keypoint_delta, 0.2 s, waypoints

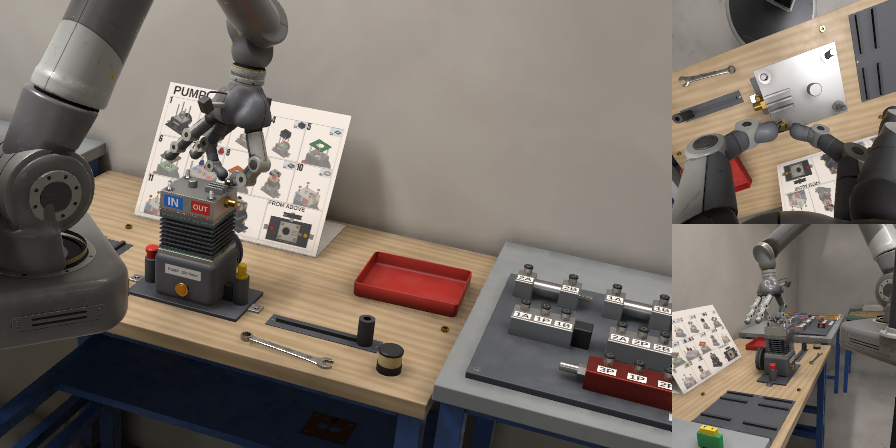R -137 595 1567, -12 99 -12, -75 -1 66, 13, tips 0 -19 158, 30 124 157, 0 17 161, -30 125 157. Base. Camera 1596, 4 39 92, 100 -9 0

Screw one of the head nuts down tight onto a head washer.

R501500500496500504502500497t500500500i500500500m500501501r500500500
